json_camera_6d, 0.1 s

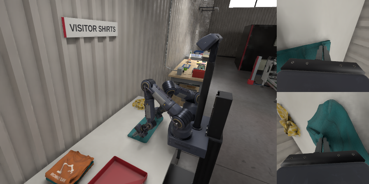R 165 260 1577, -32 51 80, 35 85 -40, 4. L -36 377 1305, -61 54 57, -63 -77 6, 3. Base. Camera 889, 4 -92 -39
{"right": {"position": [0.165, 0.260, 1.577], "rotation": [0.880, -0.154, 0.450, 0.352, 0.848, -0.396], "gripper": 0.004}, "left": {"position": [-0.036, 0.377, 1.305], "rotation": [-0.474, 0.326, -0.818, -0.631, -0.774, 0.057], "gripper": 0.003}, "base": [0.000, 0.000, 0.000]}

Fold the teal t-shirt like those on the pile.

{"right": {"position": [0.165, 0.261, 1.577], "rotation": [0.881, -0.152, 0.448, 0.349, 0.849, -0.397], "gripper": 0.004}, "left": {"position": [-0.036, 0.379, 1.305], "rotation": [-0.474, 0.324, -0.819, -0.626, -0.778, 0.055], "gripper": 0.002}, "base": [0.000, 0.000, 0.000]}
